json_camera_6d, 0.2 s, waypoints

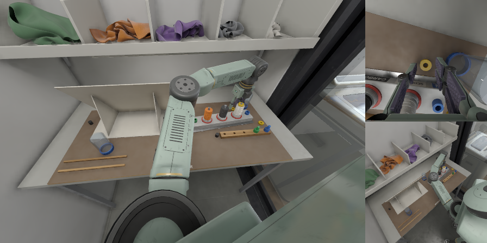R 307 -96 723, -1 56 83, 94 -28 21, 40. Base. Head -24 47. Camera 1308, 0 -68 -73
{"arm": {"position": [0.307, -0.096, 0.723], "rotation": [-0.347, -0.778, 0.524, 0.938, -0.280, 0.206], "gripper": 0.040}, "base": [0.000, 0.000, 0.000], "head": [-0.421, 0.821]}

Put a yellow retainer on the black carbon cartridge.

{"arm": {"position": [0.306, -0.095, 0.726], "rotation": [-0.356, -0.720, 0.596, 0.934, -0.270, 0.232], "gripper": 0.040}, "base": [0.000, 0.000, 0.000], "head": [-0.420, 0.821]}
